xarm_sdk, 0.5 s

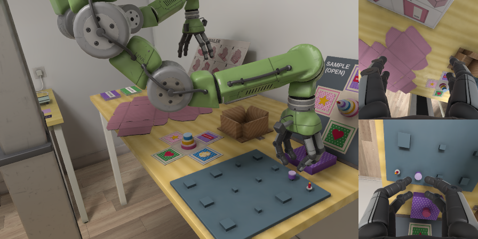R 483 -356 62, 0 0 -100, -14 99 0, 26, tips 18 -21 146, 18 21 147, -18 21 147, -18 -21 146. L 575 272 249, 0 0 -100, 31 -95 0, 126, tips 18 74 147, 18 -74 147, -18 -74 147, -18 74 147. Base. Camera -49 -779 476, 40 83 -39, 87 -48 -10
right.set_servo_cartesian([483.0, -356.4, 61.7, -179.9, 0.1, -172.1])
right.set_gripper_position(172)
right.move_thumb(18.3, -20.6, 146.5)
right.move_index(18.4, 20.9, 146.7)
right.move_middle(-18.4, 21.2, 146.6)
right.move_ring(-18.4, -20.9, 146.4)
left.set_servo_cartesian([575.3, 271.5, 249.4, -179.9, -0.1, 17.9])
left.set_gripper_position(850)
left.move_thumb(18.4, 74.0, 146.6)
left.move_index(18.4, -74.1, 146.5)
left.move_middle(-18.4, -74.1, 146.5)
left.move_ring(-18.4, 74.1, 146.5)
base.move(0.0, 0.0, 0.0)

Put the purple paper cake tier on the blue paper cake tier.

right.set_servo_cartesian([483.9, -356.3, 37.6, -179.9, 0.1, -172.1])
right.set_gripper_position(171)
right.move_thumb(18.3, -20.5, 146.5)
right.move_index(18.4, 20.7, 146.1)
right.move_middle(-18.4, 20.5, 146.7)
right.move_ring(-18.4, -20.9, 146.5)
left.set_servo_cartesian([575.2, 271.7, 249.4, -179.9, -0.1, 17.9])
